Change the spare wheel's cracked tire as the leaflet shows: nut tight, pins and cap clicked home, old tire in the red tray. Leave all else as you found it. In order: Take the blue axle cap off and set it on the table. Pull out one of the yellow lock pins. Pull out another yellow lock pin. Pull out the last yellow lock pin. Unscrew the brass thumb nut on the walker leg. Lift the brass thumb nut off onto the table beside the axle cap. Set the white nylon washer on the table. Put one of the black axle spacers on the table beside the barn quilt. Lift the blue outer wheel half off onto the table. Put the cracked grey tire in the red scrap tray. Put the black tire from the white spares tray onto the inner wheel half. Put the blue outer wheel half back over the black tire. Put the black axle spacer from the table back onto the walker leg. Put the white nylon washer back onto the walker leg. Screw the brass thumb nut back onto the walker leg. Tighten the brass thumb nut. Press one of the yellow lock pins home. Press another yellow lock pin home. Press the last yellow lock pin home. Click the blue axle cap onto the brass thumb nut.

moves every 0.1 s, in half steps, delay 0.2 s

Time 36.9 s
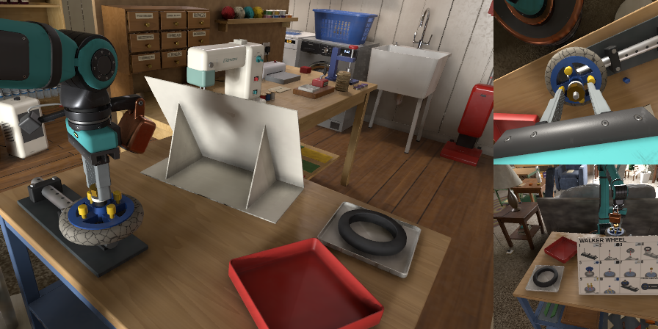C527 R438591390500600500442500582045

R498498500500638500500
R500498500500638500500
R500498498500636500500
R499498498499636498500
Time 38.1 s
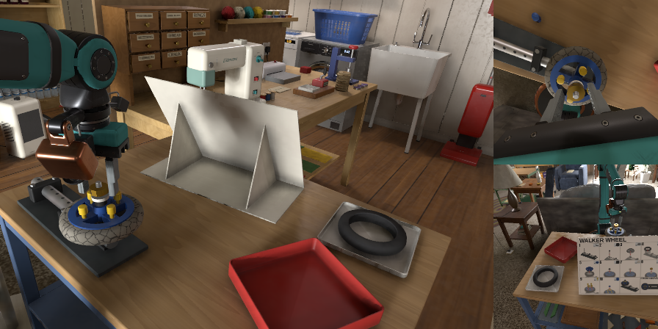C527 R438591390500600500599500486045

hold
R500498500500454500460
R500498500500410500460
R500498500500376500460
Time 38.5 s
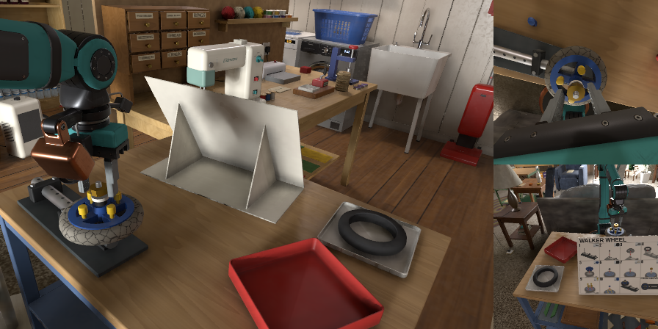C527 R438591390500600500599500484045

R498498498500366500500
R498498500500362500500
R498498499500362500500
R498498499499362502500
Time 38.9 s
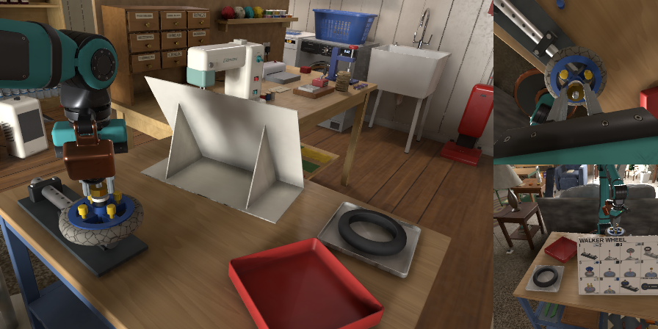C527 R438591390500600500586500551029

R499498499499362501500
R497498499498362501500
R497498499498362501500
R498498498498364502500
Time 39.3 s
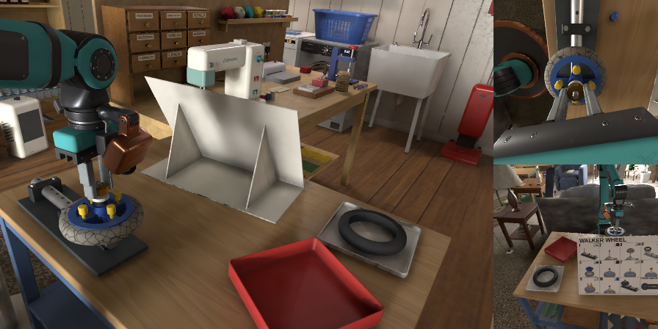C527 R438590390501600500532500595029

R498498498498364502500
R497498497498362501500
R496498498497362501500
R497498497497362500500
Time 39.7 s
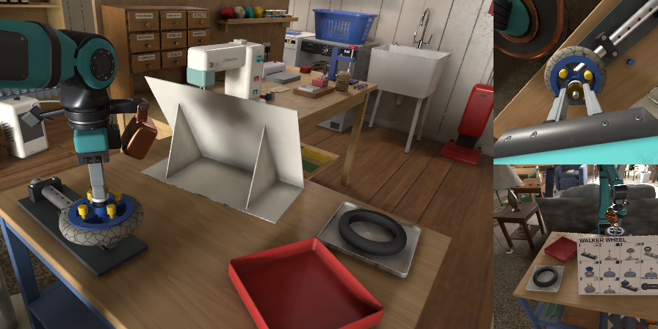C527 R438590390500600501446500584029

R497498497498362501500
R498498496498362501500
R497498497498362501500
R498498498498364500500
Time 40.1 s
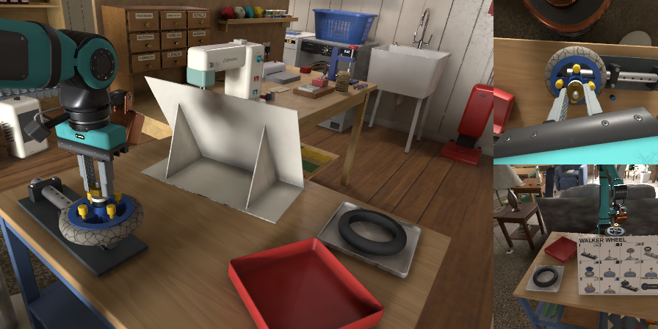C527 R438590390500600501404500528029

R498498498498364500500
R499498497498362499500
R499498497498362499500
R498498499498362499500
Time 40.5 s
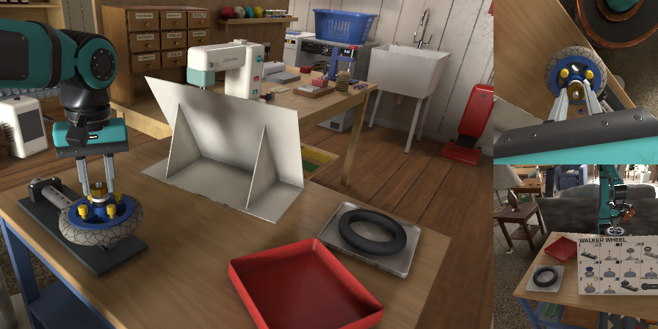C527 R438590390500600501418500442029

R499498498499362498500
R499498498499362498500
R500498498500362500500
R498498498500364500500
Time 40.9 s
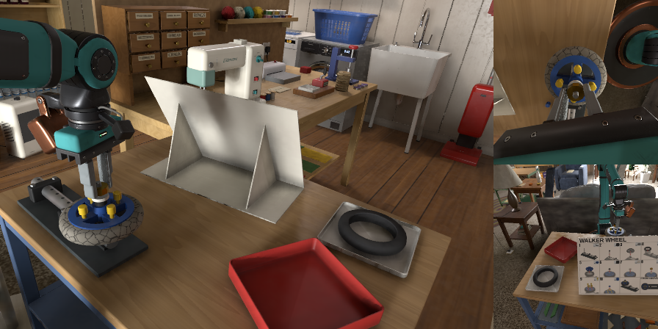C527 R438590390500600500486500401029

R498498498498364500500
R499498497498384499500
R498498499500424500500
hold
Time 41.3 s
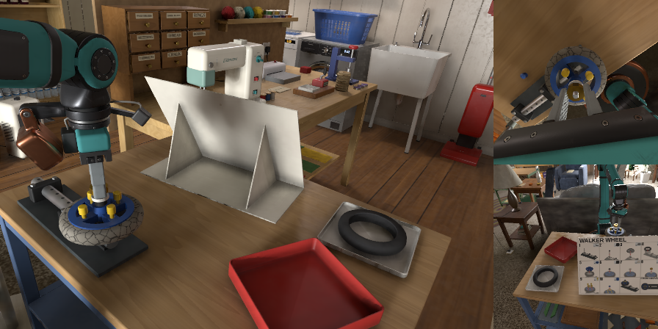C527 R438590390500600500561500420029

hold
hold
hold
R499498498500544500516
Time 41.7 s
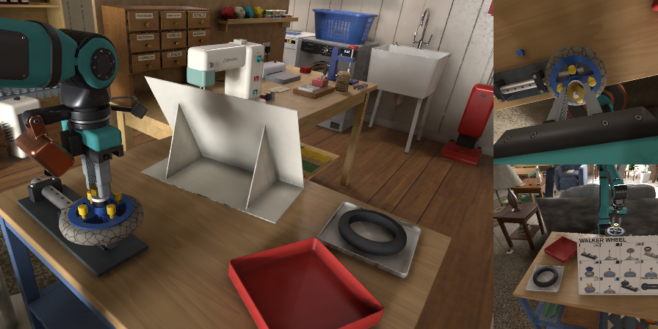C527 R438590390500600500578500437029

R499498498499590498500
R499498499499624499500
R498498499501634498500
R498498499501636498500
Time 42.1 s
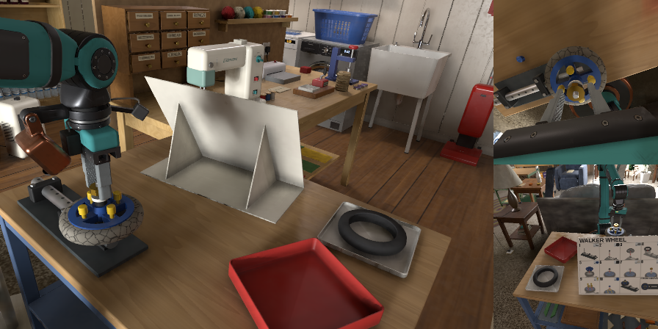C527 R438590390500600500555500417045

R499498498501638498500
R498498498500638500500
R500498498502638500500
R499498498502636499500
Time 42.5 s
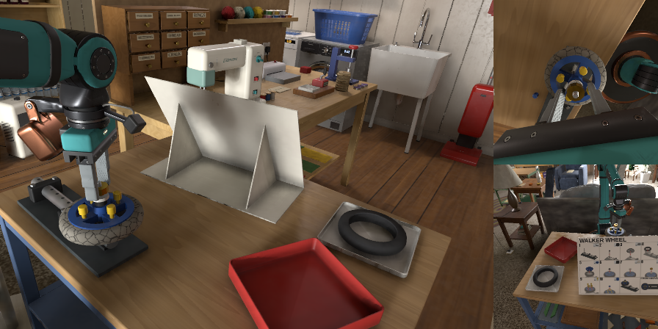C527 R438590390500600499479499402045

R499498498502636499500
R499498498502638499500
R498498499501638498500
R498498499501638498500
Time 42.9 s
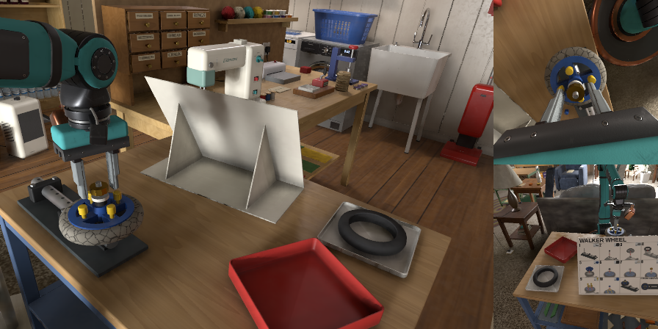C527 R438590390500600500415500447045

R498498500500636500500
R498498500500636500500
R498498498500638500500
R497498499499638498500
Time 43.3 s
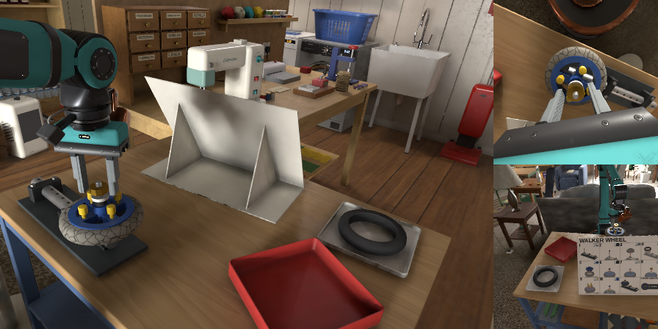C527 R438590390500600500403500525045

R499498498501638497500
R499498499500636497500
R498498499501636498500
R498498499500638500500
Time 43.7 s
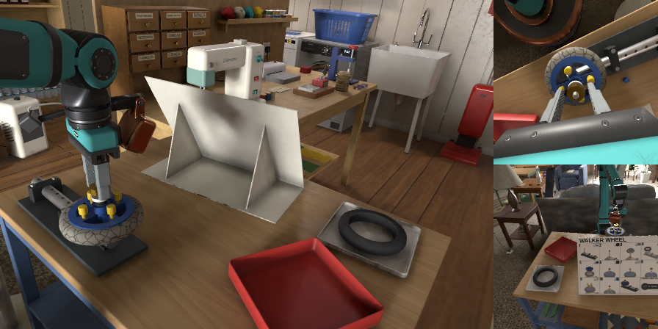C527 R438590390500600500451500587045

R498498498500638500500
R500498498500638500500
R500498498500636498500
R499498498499638498500
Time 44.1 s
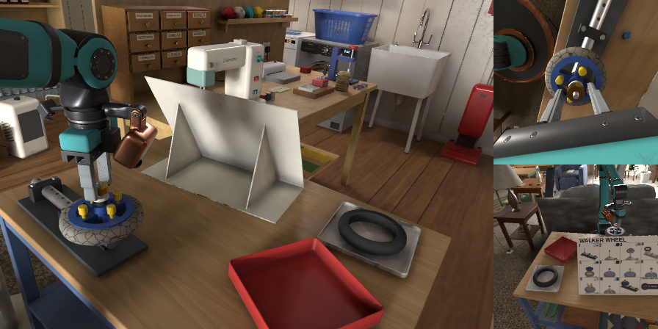C527 R438590390500600500529500596045

R497498499500638500500
R499498499500638500500
R498498499500636500500
R498498499500616500500
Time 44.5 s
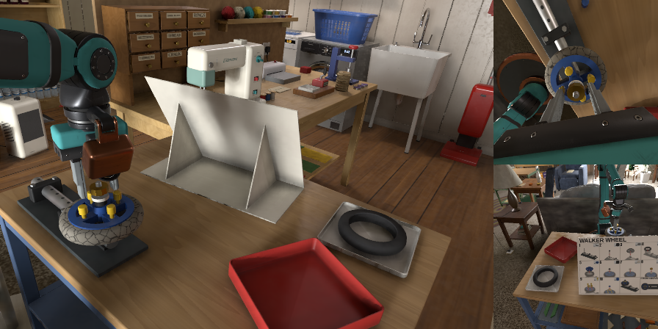C527 R438590390500600500589500545045

R498498500500574500500
hold
R500498498500510500500
hold
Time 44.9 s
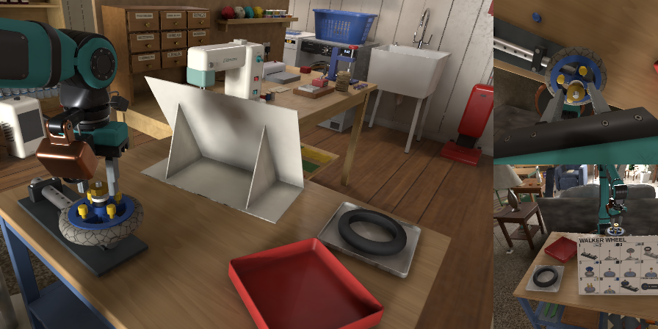C527 R438590390500600500599500489045

hold
R498498498500456500460
R498498498500410500460
R498498500500376500469
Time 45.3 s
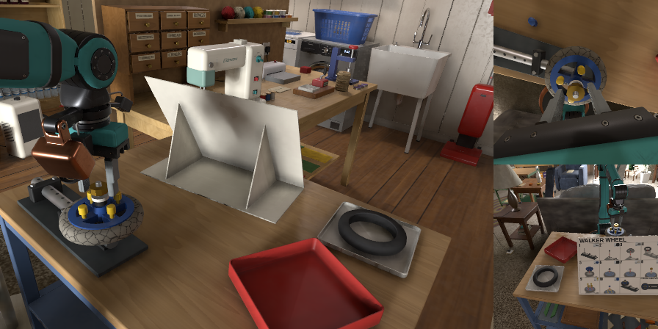C527 R438590390500600500599500485041

R498498500500366500500
R498498500500362500500
R498498499500362500500
R498498499500362500500
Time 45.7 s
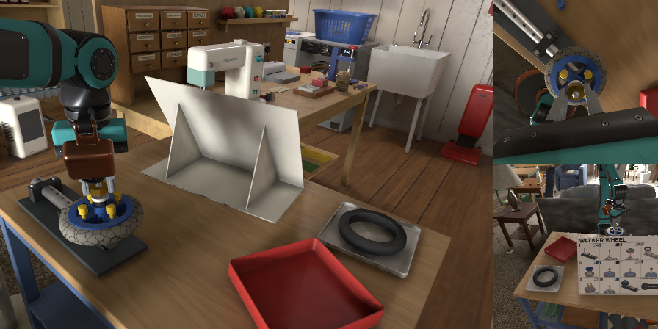C527 R438590390500600500586500551030

R497498500499362501500
R497498499498362501500
R497498499498362501500
R498498498500362502500
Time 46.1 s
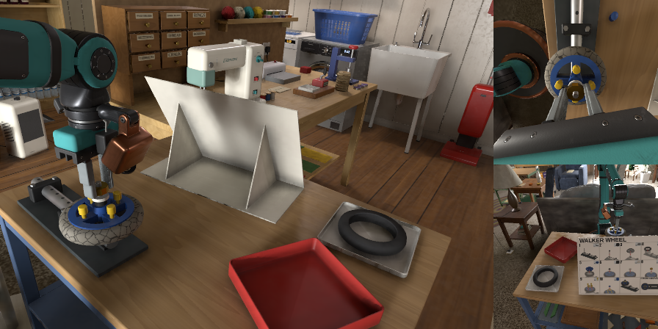C527 R438590390501600500523500597030

R496498498500362502500
R497498497499362502500
R496498498499362502500
R497498497499362502500
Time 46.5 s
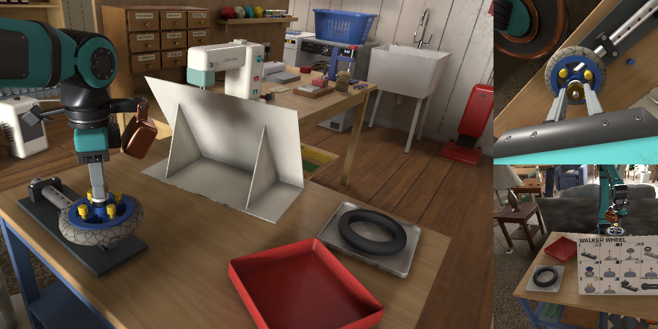C527 R438590390500600500445500584030

R497498497498362501500
R498498496498362501500
R497498497498362501500
R498498498498362500500
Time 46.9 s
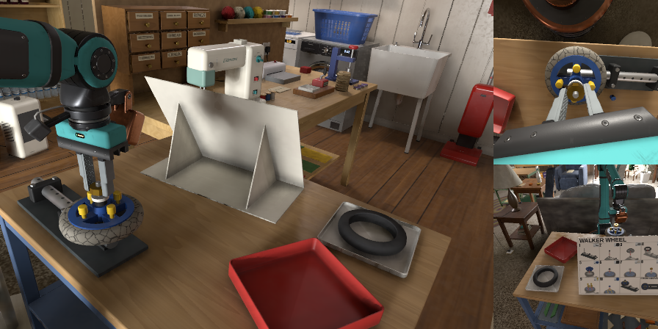C527 R438590390500600500404500528030

R498498498500362502500
R499498497499362502500
R499498497499364502500
R498498499499364502500
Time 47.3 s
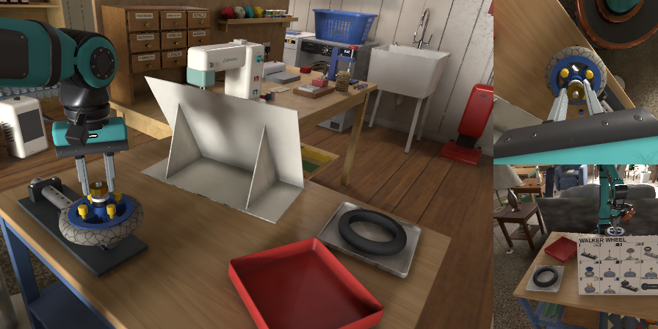C527 R438590390500600500419500442030

R499498498498364501500
R499498498498362501500
R500498498498362500500
R498498498498362500500
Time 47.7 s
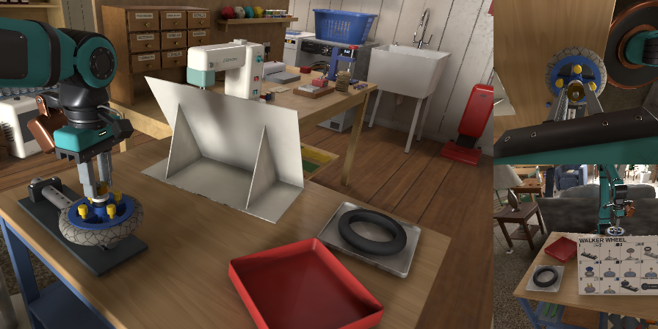C527 R438590390500600500485501401030

R498498498498362500500
R499498497498382499500
R498498499497424501500
hold
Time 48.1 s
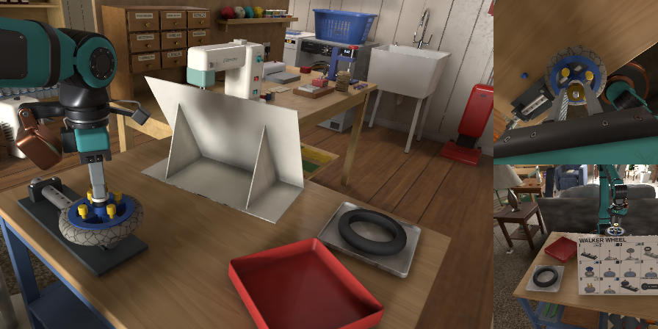C527 R438590390500600501561500421030

hold
hold
hold
R499498498499544498515
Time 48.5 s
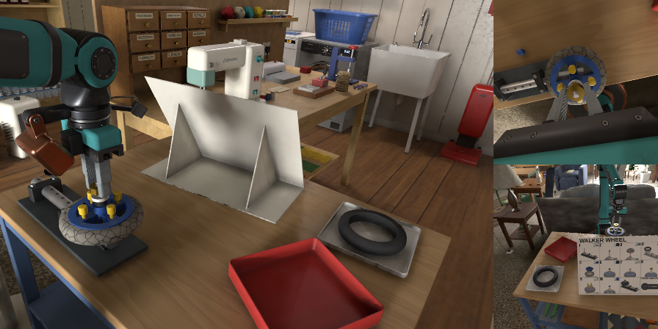C527 R438590390500600500578500437030

R499498498500590497500
R499498499500624497500
R498498499501634498500
R498498499500638500500
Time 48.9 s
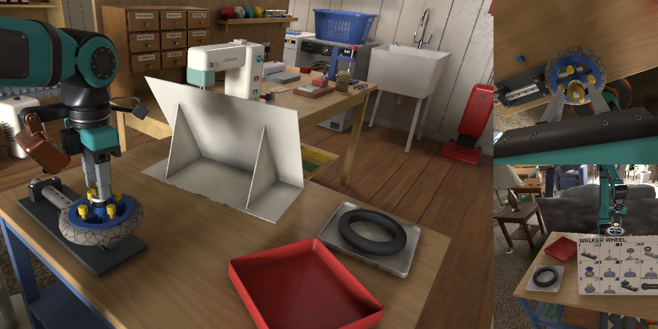C527 R438590390500600500556500417045

R499498498500638500500
R500498498500638500500
R500498498502638500500
R499498498502638499500
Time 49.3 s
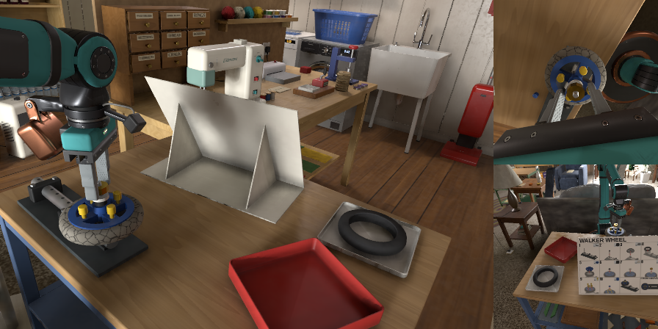C527 R438590390500600499489500401045

R497498499502638499500
R499498498500636497500
R498498499501636498500
R498498499500636500500
